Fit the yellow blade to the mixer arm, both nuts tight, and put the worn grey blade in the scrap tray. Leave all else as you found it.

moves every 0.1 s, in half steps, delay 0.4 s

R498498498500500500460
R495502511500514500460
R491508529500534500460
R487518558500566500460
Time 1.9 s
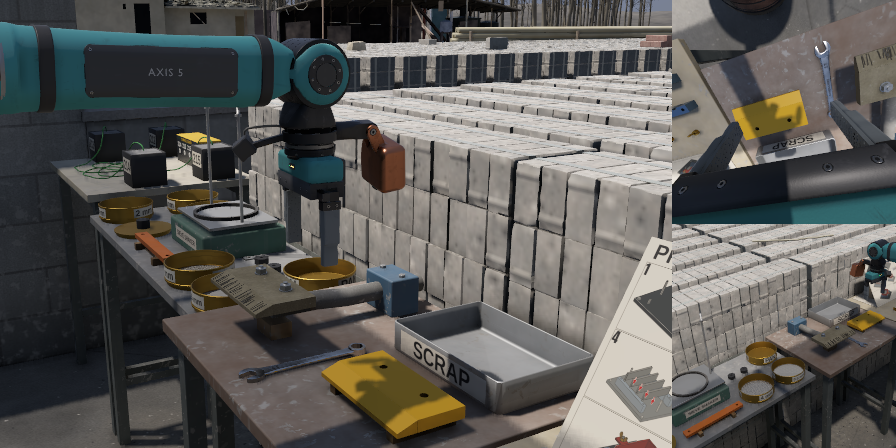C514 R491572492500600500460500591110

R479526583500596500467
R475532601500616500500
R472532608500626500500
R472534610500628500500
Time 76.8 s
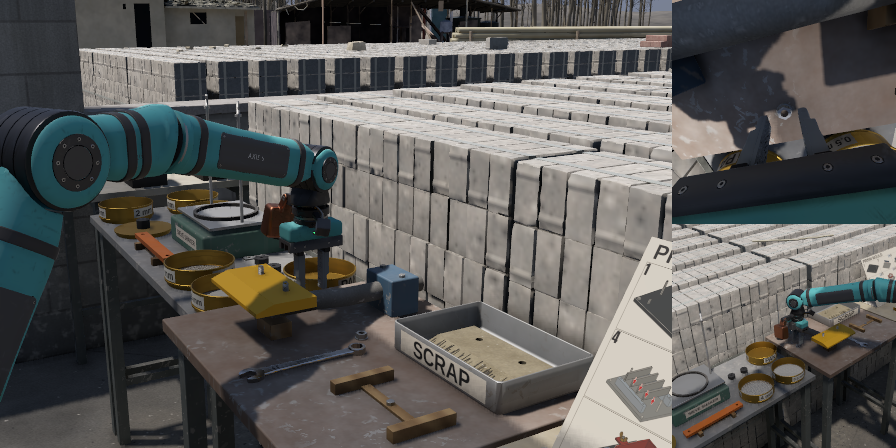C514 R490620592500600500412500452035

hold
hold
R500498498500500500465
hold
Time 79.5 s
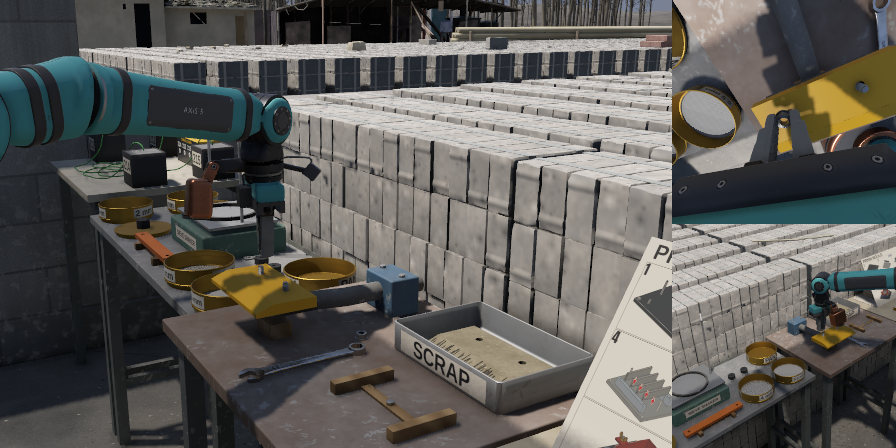C514 R469597567500600500534500406016

R500500498
R498502498
R498508498
R498512498
R500516498
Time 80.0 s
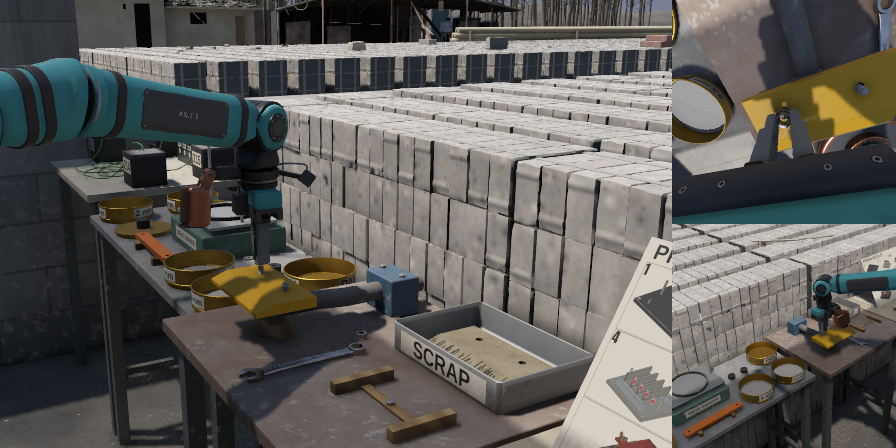C514 R468598566500600500537500407016

R500516498
hold
R500504498
R500500498
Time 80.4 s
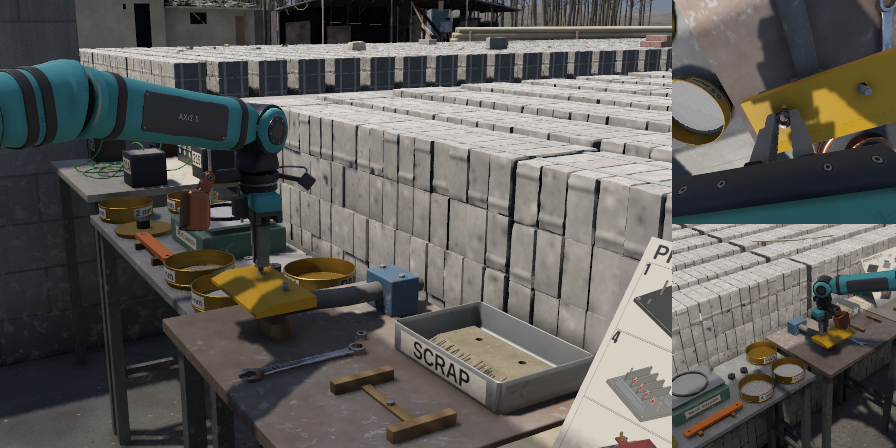C514 R468600566500600500537500407016

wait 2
R500500498500546500500
R500500498500592500500
R500500498500634500500
R500498498502650500500
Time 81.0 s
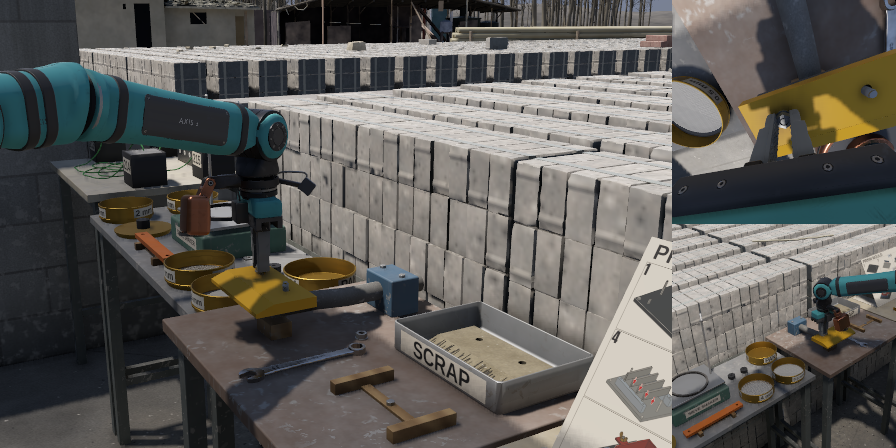C514 R468602566500600500537500407016

R500498498502654500500
R500498498500656500500
R500498498500656500500
R500498498500656500500
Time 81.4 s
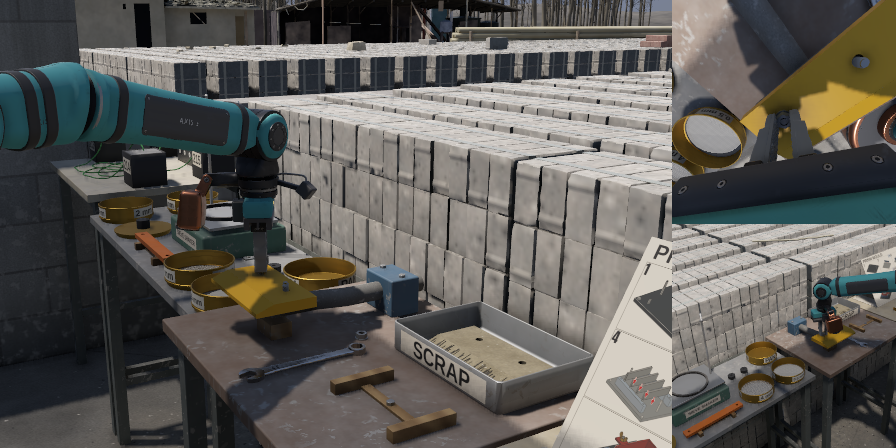C514 R468602566500600500482500402016

R500498500500656498500
R500498500500656498500
R500498500500656498500
R500498500500656498500
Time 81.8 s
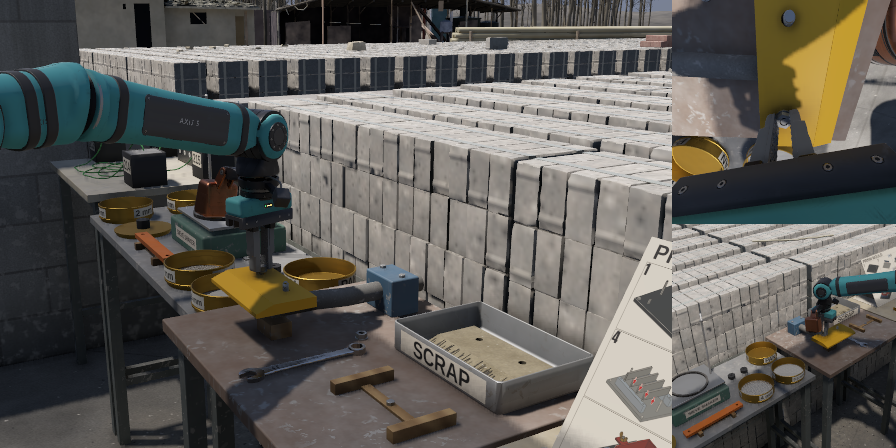C514 R468602566500600500415500447016

R502498500500654498500
R502498500500654498500
R502498500500654498500
R502498500500656498500
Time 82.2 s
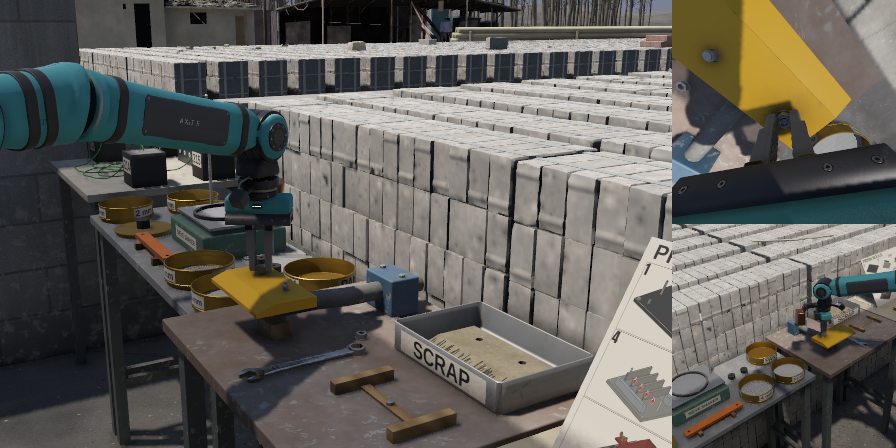C514 R468602566499600500408500538016

R502498500500656498500
R502498500500656498500
R502498498500656498500
R502498498500656498500
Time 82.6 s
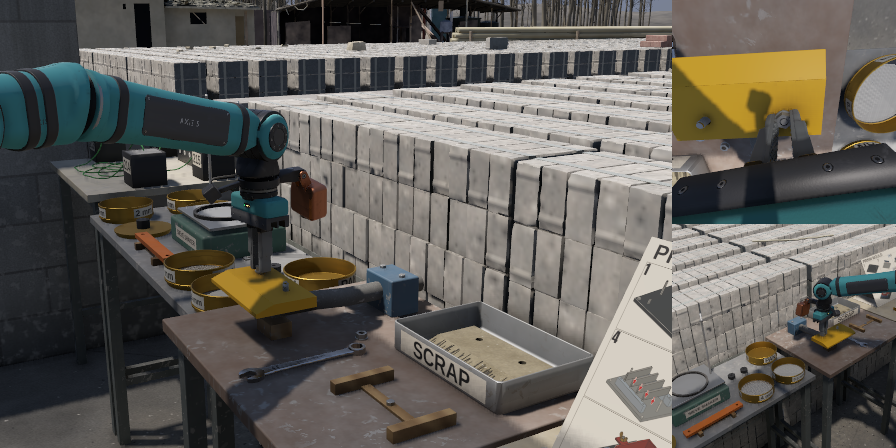C514 R468602566499600500456500590016

R502498498500656498500
R502498498498656500500
R502498498498656500500
R502496498498652500500
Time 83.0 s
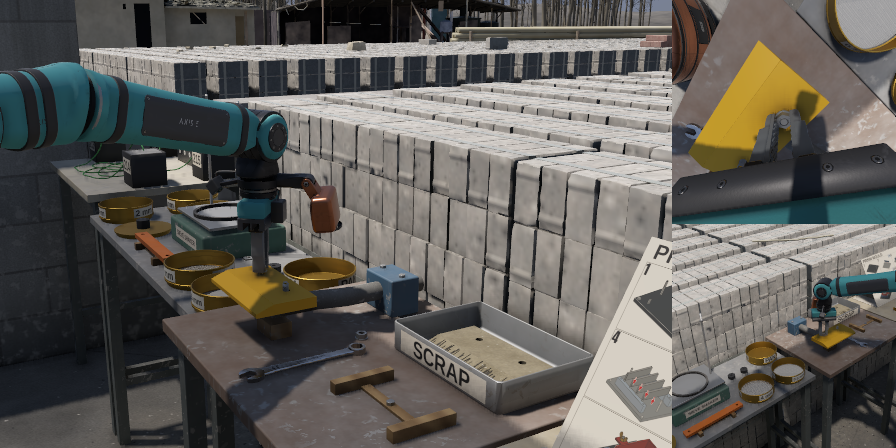C514 R468602566500600500537500593016

R502496498498628500500
R502496498500598500512
R500496498500560500500
hold
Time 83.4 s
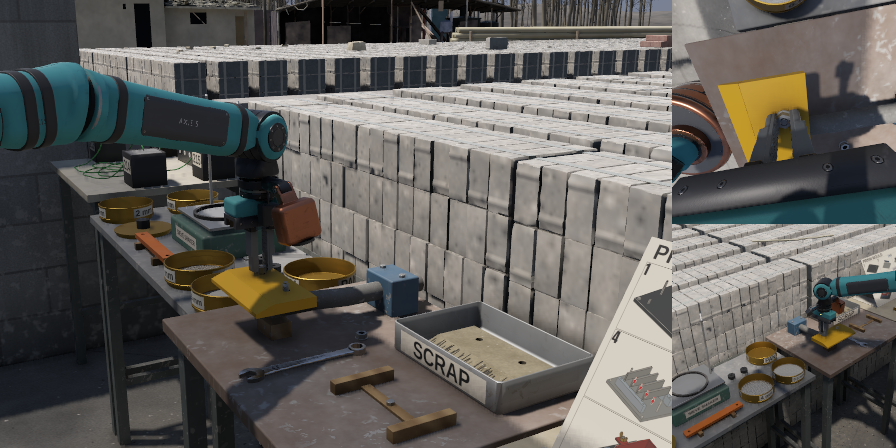C514 R468602566500600500594500535016

hold
R498498498500496500500
R500498498500454500500
R500498498500408500500
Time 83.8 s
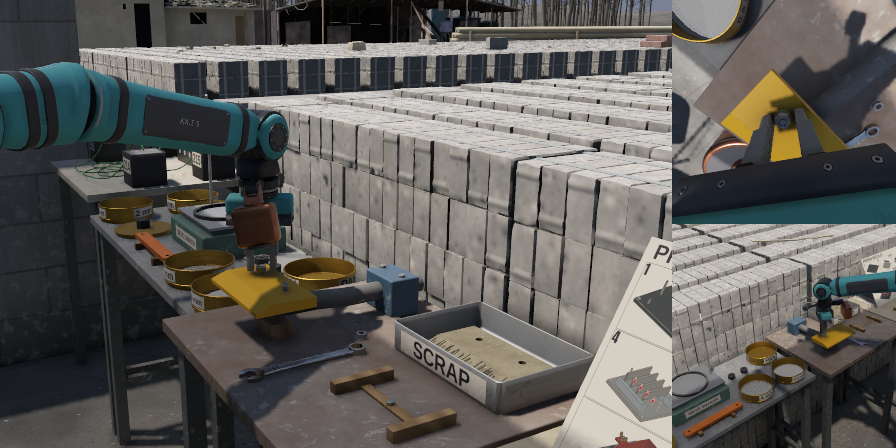C514 R468602566500600500600500491028

R500496496500370500500
R500496496500354500500
R500496496500348500500
R500496498500346500500
